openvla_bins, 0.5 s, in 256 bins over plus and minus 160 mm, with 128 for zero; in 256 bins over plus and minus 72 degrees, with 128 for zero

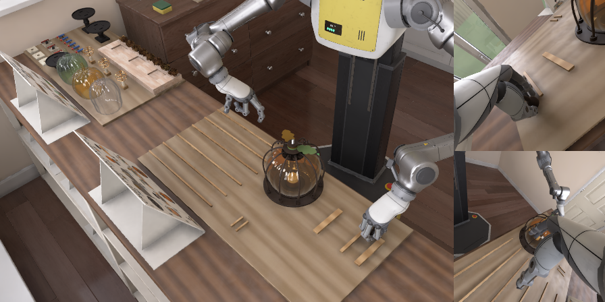R 56 -126 1470, 11 69 71, 88 25 -39, 104, tips 9 -10 133, 25 112 135, 6 113 135, -11 44 71. L 423 232 1284, 11 72 68, 86 -42 30, 22, tips 15 -29 134, 25 -68 135, 7 -67 136, -11 -43 71. Base. Camera 1903, -10 -72 -69

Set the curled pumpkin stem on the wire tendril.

128 128 128 128 128 128 255 128 128 128 128 128 128 128 128 128 128 128 128 125 114 117 128 129 129 13 128 126 127 128 130 127 127 131 127 128 128 125 128 128 128
